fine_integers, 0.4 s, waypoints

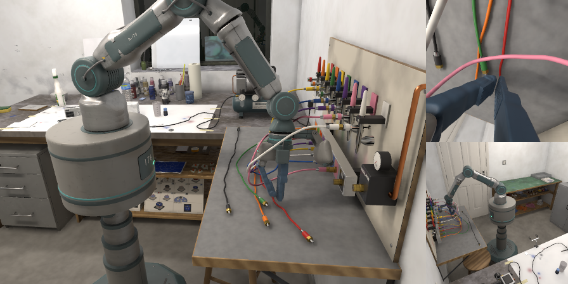R 605 -203 885, -3 -27 -96, 99 14 -7, 3. Base. Camera 545 -966 1363, -14 91 -38, 99 13 -4
60498,-20266,88526,19322,22542,-3376,342,0,0,0

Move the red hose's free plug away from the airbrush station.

56730,-17924,89275,21566,20609,-2835,671,-14,9,1
